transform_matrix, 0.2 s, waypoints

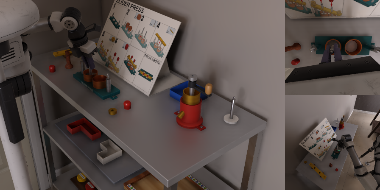R 628 56 75, 31 -2 -95, -3 -100 1, 11. Base. Camera -301 -924 745, 68 52 -52, 61 -79 -1
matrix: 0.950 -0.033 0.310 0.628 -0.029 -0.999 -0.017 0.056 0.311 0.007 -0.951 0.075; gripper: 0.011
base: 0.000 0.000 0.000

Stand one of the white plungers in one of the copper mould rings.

gripper: 0.030
